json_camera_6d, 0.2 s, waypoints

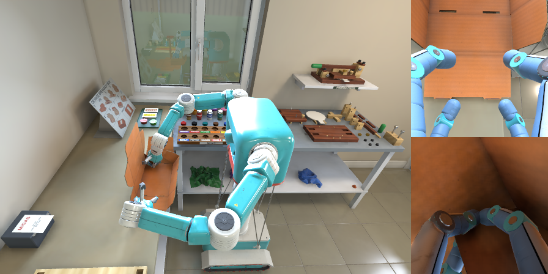R -303 157 1239, -34 64 69, -19 -77 61, 1, tips 0 -6 123, 7 0 123, 0 8 121, -7 0 123. L -238 293 893, -3 23 97, 70 -69 19, 62, tips 0 38 123, 37 0 123, 0 -38 123, -38 0 123. Base. Camera 877, 5 -81 -58
{"right": {"position": [-0.303, 0.157, 1.239], "rotation": [-0.922, -0.075, -0.380, -0.190, -0.766, 0.614], "gripper": 0.001, "thumb": [0.000, -0.006, 0.123], "index": [0.007, 0.000, 0.123], "middle": [0.000, 0.008, 0.121], "ring": [-0.007, 0.000, 0.123]}, "left": {"position": [-0.238, 0.293, 0.893], "rotation": [-0.713, -0.687, 0.140, 0.701, -0.688, 0.189], "gripper": 0.062, "thumb": [0.000, 0.038, 0.123], "index": [0.037, 0.000, 0.123], "middle": [0.000, -0.038, 0.123], "ring": [-0.038, 0.000, 0.123]}, "base": [0.000, 0.000, 0.000]}

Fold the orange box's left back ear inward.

{"right": {"position": [-0.301, 0.166, 1.247], "rotation": [-0.928, -0.063, -0.367, -0.193, -0.762, 0.619], "gripper": 0.000, "thumb": [0.000, 0.013, 0.110], "index": [-0.020, 0.000, 0.102], "middle": [0.000, -0.015, 0.105], "ring": [0.021, 0.000, 0.102]}, "left": {"position": [-0.239, 0.294, 0.893], "rotation": [-0.713, -0.687, 0.141, 0.700, -0.689, 0.188], "gripper": 0.062, "thumb": [0.000, 0.038, 0.123], "index": [0.039, 0.000, 0.123], "middle": [0.000, -0.038, 0.123], "ring": [-0.038, 0.000, 0.123]}, "base": [0.000, 0.000, 0.000]}
